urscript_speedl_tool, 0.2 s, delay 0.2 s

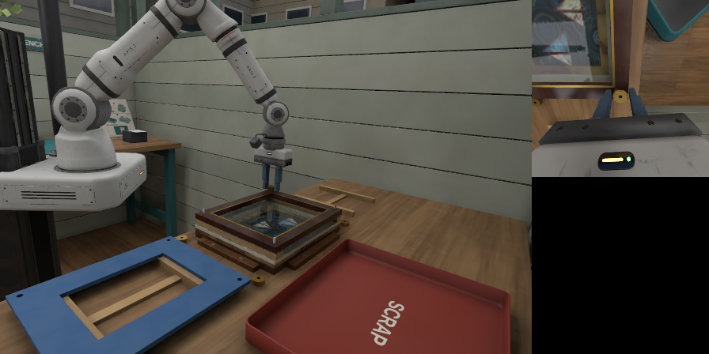R 32 272 914, 0 100 0, -83 1 55, 31. Base. Camera 351, 1 26 97, 100 -5 0

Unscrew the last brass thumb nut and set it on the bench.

speedl(in_tool([-0.002, 0.000, -0.004, 0.00, -0.01, -2.24]), a=5)
rq_move(219)
set_base([0.000, 0.000, 0.00])
